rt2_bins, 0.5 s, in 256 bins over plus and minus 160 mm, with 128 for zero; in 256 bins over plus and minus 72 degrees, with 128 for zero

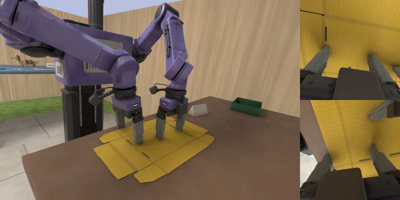R 438 -87 16, 5 16 -99, 99 -10 3, 94. L 514 35 14, 1 0 -100, -8 -100 0, 94. Base. Camera 772 -368 254, -65 71 -27, 72 69 10

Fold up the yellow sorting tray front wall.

0 133 130 142 116 121 130 0 128 128 128 128 128 128 0 128 128 128
